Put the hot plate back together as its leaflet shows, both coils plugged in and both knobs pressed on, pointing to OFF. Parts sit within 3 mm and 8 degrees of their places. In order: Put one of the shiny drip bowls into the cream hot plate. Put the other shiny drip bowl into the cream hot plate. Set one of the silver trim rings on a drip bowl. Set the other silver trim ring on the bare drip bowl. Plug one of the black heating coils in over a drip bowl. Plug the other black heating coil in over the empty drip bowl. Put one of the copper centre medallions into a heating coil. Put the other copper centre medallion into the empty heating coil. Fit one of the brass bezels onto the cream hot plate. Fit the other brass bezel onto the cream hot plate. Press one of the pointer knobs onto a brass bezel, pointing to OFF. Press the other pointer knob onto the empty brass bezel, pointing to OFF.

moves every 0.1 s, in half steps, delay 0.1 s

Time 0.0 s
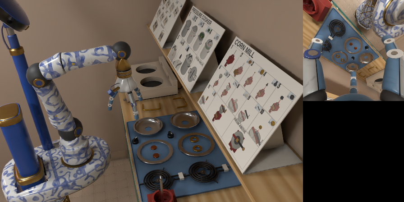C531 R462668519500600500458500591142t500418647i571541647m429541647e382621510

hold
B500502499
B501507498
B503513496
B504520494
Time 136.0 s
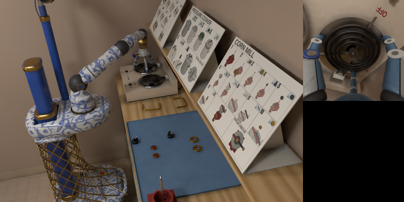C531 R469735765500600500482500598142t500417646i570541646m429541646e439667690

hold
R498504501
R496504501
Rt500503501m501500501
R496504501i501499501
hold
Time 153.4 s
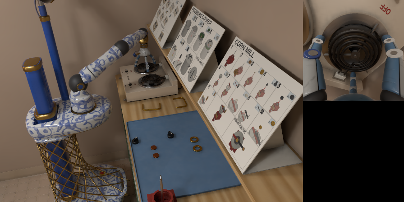C531 R472734764501600499482502598142t500418647i571540647m428541646e439667690

Ri500501500
hold
hold
R500490500
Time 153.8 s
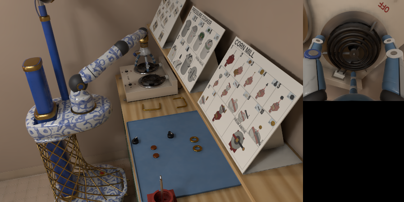C531 R472733765501600499483502598142t500418647i571541647m429541646e439668692

R500480500
R500468500
R501460497t500503500i497498500m503499500
R500464486t500508500i492496500m508496500
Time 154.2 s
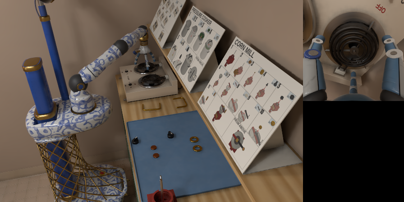C531 R472728765501600499482501598142t500418647i571541647m429541646e438667692

R502474467t500511500i490494500m510494500
R505480436t500510500i491495500m510494500
R505482412500504500500t500508500i491495500m510494500
R505484393501506502500t500506500i491495500m510494500e513446394
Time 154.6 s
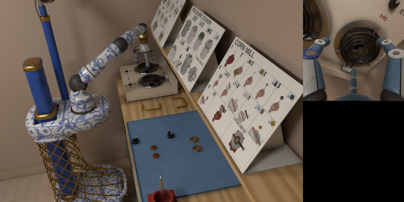C531 R472723756502600499483501599121t500431647i560534647m441534647e438661685

R506488387499508503500t500505500i491495500m510494500e506452392
R506494385499508503500t500506500i491495500m510494500e497456396
R506496385498508501500t500507500i491495500m510494500e489458401
R506500385498510501500t500508500i491495500m510494500e481462404
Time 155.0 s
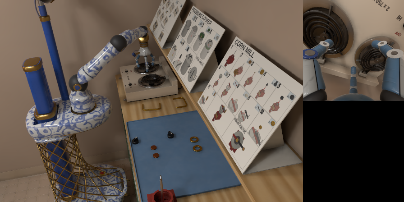C531 R473722733501600499488501599099t500438647i549528647m453527647e439650663

R508504383498510501500t500508499i491494499m510494496e475468410
R506510385499508503500t500508499i490494495m510494491e471472415
R507514386499508503500t500509500i490494491m511494488e469476419
R507516386500510500500t500509500i489494487m509495490e468480425
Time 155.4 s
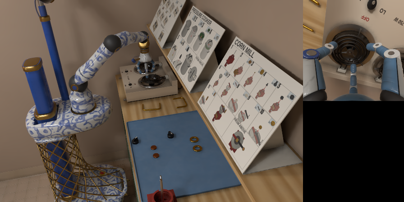C531 R474723709501600499495501600072t500449646i536521644m467519641e434642643

R507520386498510501500t500511494i492495490m504498494e468484428
R506520387498508501500t500512490i496498495m502499498e467488433
R507522389498508501500t500512487i498499498e464492437
R506520387500510500500t500511494i495497497m506497497e463494438
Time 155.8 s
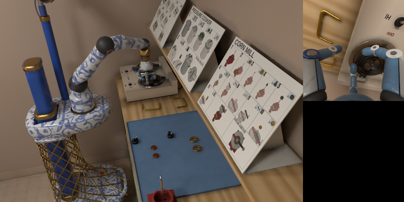C531 R476727685501600499501501600050t500463639i527516633m473516633e427639628

R506518387500510500500t500515497i481489489m518489489
R507518386498508501500t500496503i500500501m499500500
R507518386498508501500t500497498m494503503
R507518386500510500500i510506505e467508448
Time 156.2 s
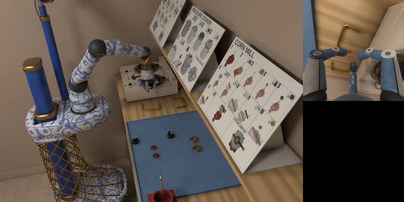C531 R477731661500600500508500600032t500471636i519511630m481511629e419638615

R506518387500510500500e468512449
R507520389498508501500e471512454
R508520388498508501500e474514458
R507520386499510498500e476516458
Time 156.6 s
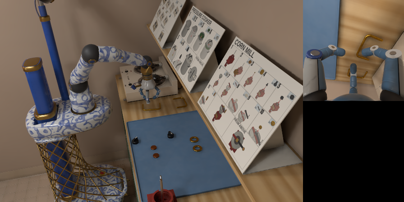C531 R478735638500600500514500599044t500470633i526515633m474515632e412640605

R507522386499510498500e476520458
R507522389500510500500e482524459
R507522389498508501500e486526461
R506524387497508499500e487528463
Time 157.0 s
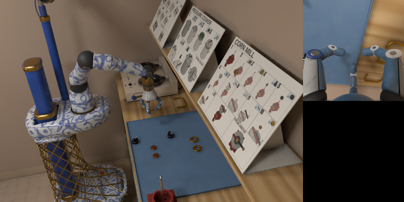C531 R479740614500600501521499598044t500470633i526515633m474515632e408644596

R506524387499510498500e488532465
R507524389500510500500e491534465
R507522389498510501500e496536466
R508522388497508499500e497538468
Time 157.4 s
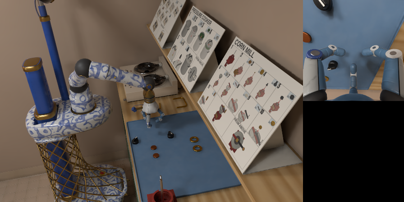C531 R480745591500600501527499596044t500470633i526515633m474515632e405651588

R506522387499508498500e500542471
R506522392499508498500e504544473
R506520399e509544477
R506516421e510536483
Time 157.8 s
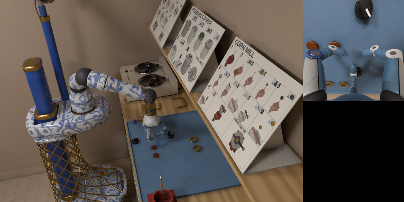C531 R481750565500600501533499594044t500470633i526515633m474515632e406662580

R504510446e508526490
R504504473
hold
hold
